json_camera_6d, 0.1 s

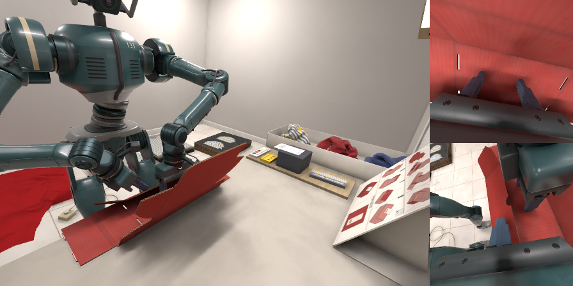R -228 139 639, 37 55 75, 74 31 -60, 0. L -132 170 659, -6 93 36, -66 23 -71, 70. Base. Camera 1223, 7 -93 -37
{"right": {"position": [-0.228, 0.139, 0.639], "rotation": [0.556, -0.778, 0.291, 0.742, 0.308, -0.595], "gripper": 0.000}, "left": {"position": [-0.132, 0.170, 0.659], "rotation": [0.744, 0.285, -0.604, -0.665, 0.231, -0.711], "gripper": 0.070}, "base": [0.000, 0.000, 0.000]}

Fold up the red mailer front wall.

{"right": {"position": [-0.248, 0.121, 0.639], "rotation": [0.559, -0.776, 0.293, 0.736, 0.302, -0.606], "gripper": 0.000}, "left": {"position": [-0.133, 0.177, 0.665], "rotation": [0.742, 0.293, -0.603, -0.668, 0.236, -0.706], "gripper": 0.070}, "base": [0.000, 0.000, 0.000]}
